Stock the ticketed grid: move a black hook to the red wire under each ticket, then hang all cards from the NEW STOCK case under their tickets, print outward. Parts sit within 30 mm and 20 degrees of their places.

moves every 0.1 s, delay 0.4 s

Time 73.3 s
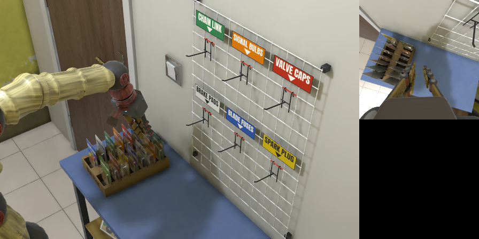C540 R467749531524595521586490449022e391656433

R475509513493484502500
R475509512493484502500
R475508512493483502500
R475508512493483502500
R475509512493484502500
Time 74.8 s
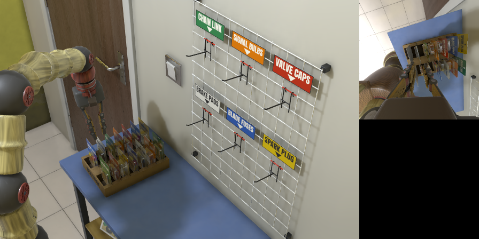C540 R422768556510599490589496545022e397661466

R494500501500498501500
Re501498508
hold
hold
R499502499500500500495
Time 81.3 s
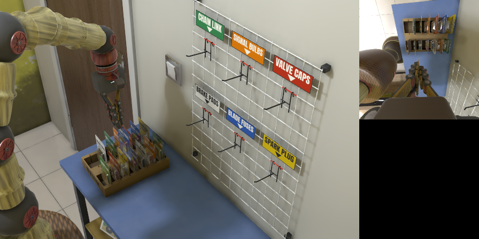C540 R451740532509599486582500558000e403622458

R541492468
R541493468499499499500
R541493468500499499500
R542492468
R541492469
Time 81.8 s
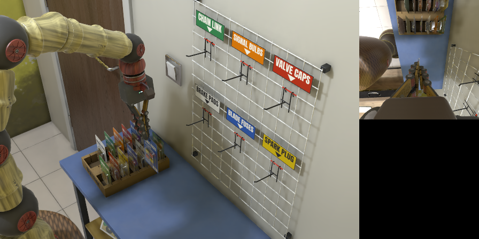C540 R473737515510599486581500559000e406621452

R539493472499499499500
R538494477
R536495486
R534496496
R531497505
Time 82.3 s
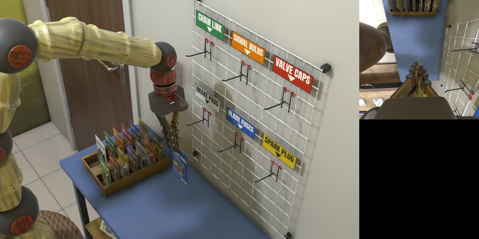C540 R495734499510599487580500560000e412621450

R528497511
R520498510
R512498507
R504498502
R500498499
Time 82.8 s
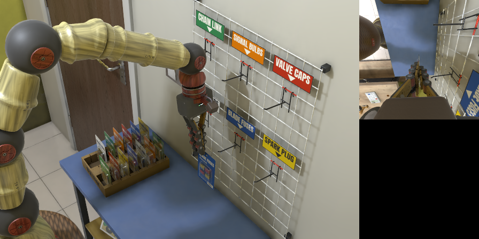C540 R513733498510599486580500560000e424625455

hold
hold
hold
hold
hold
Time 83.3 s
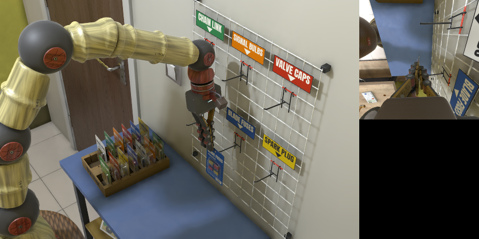C540 R517733500511598486580500560000e426626456

R499498499
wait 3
R501499498
R503499498
R504500499
R504499500
R503500501
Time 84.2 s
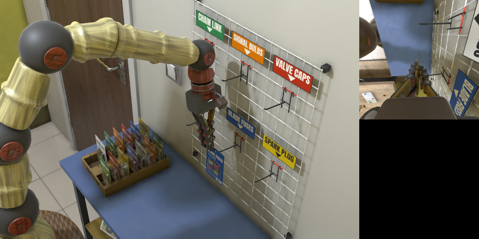C540 R517733500511598486580500560000e427626456

R503500501
R503501501
R503501501
R502501501
R502500501
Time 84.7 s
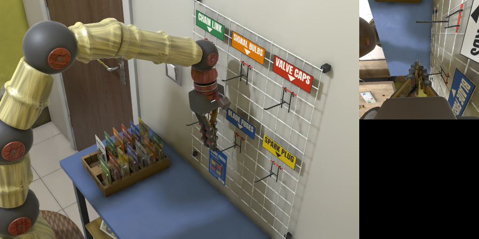C540 R519734501510599486580500560000e429627458

R503500501
R504500502
R504500502
R503499502
R503499501501500499500
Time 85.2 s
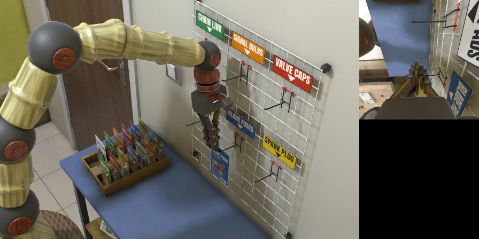C540 R521735502510598486580500560000e431628459

R503499501502500498500
R503499501502500497500
R503499502503500496500
R503499502503500496500
R504499502503500496500
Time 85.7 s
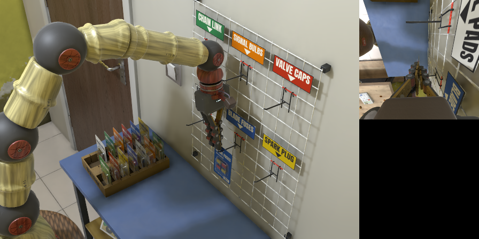C540 R523736504511599487580499560000e432629460

R504499502503500496500
R504499501503500496500
R504499501503500496500
R503499502503500496500
R502499501502500497500
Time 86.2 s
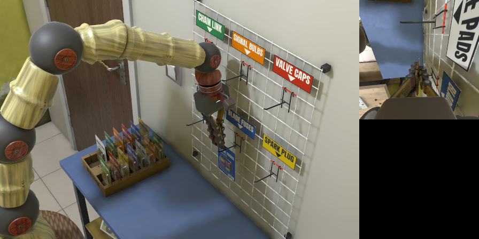C540 R526736506518598492580491560000e430628459

hold
R500498499501500499500
hold
hold
R499498498500500500510
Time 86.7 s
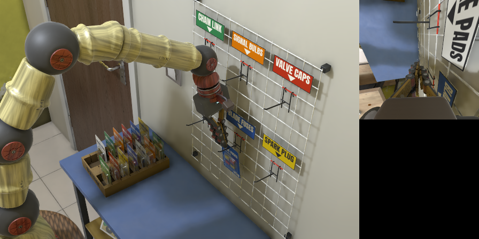C540 R528736507524597496579483559000e429627458

hold
R499495499
R499490499
R499485498500500500503
R497483496
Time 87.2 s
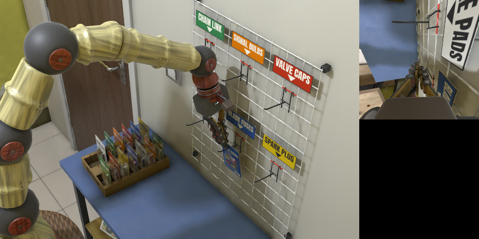C540 R528736507525597497579482559000e429627457

R491486492
R483493486
R473497478
R464499472
R459500474
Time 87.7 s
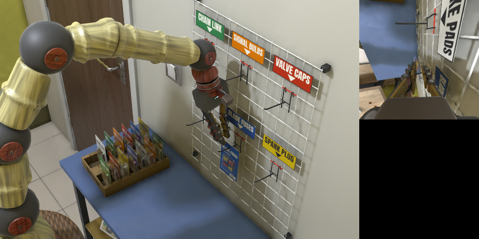C540 R527731507525597496579482559016e427626456

R458504484
R459509500
R461514516499500502500
R461516526498500503500
R461517530498501503500
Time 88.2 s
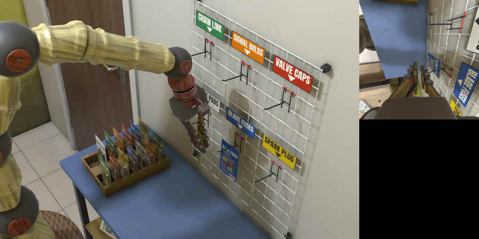C540 R507731495525597497579481559007e409620445

R461517532499501503500
R461518531
R461518531500500503500
R461517532499501503500
R461517533499501503500
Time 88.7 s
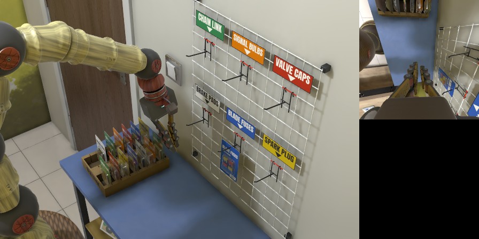C540 R486740509522597494580486559006e406621448

R461518532499500504500
R461517532500501504500
R461517532500501503500
R461517532499500503500
R461517532499500503500
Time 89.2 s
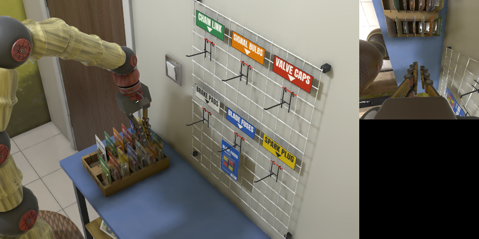C540 R465750527518598490581491558006e407624458

R461518533500501503500
R461518532500501503500
R461517532500501503500
R461517532500500503500
R463516530500500502500
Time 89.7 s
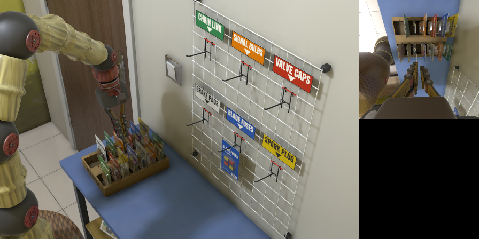C540 R446759543515598488582495558007e406627470

R467514527500500502500
R474510521
R483506513
R491503506501501501500
R497500502
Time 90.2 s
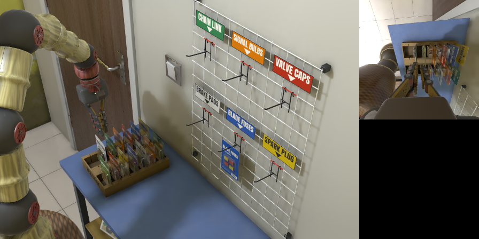C540 R426769560512598486582499557007e403635487

hold
hold
hold
R499502499500500500510
R499505499
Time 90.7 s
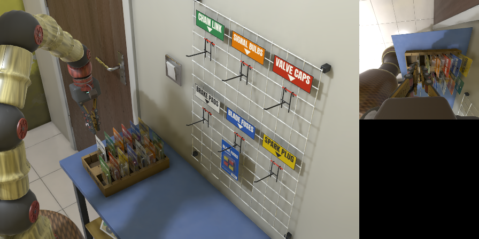C540 R420772565510598486583500556007e400638493

R499508498
R499510498
R500512498
R500512499
R500510500500500500500
R500507500
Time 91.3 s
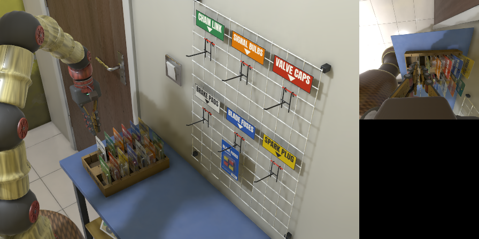C540 R420775566510598486583500556010e401639494

R500502499
R500499498
hold
hold
R499499499500500500483
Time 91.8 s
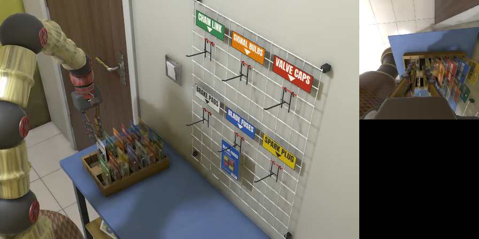C540 R420782566510598485583500556016e401643498

hold
hold
hold
hold
hold
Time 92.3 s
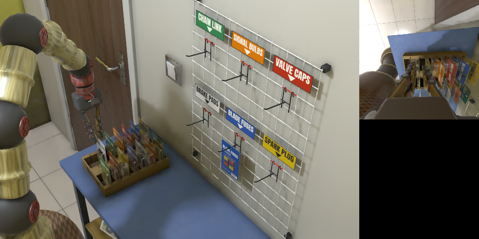C540 R420782566510598485583500556017e401643498

R500497498
R500493498
R499486499
R499477499
R500470499
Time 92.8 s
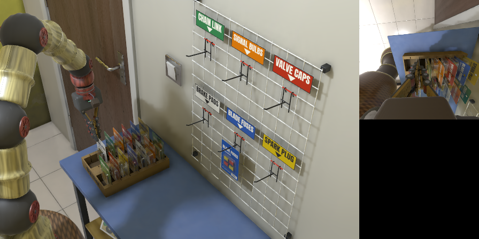C540 R420782566510598485583500556001e401642498

R500465499
R500462498
R501456498
R503452497
R509454491
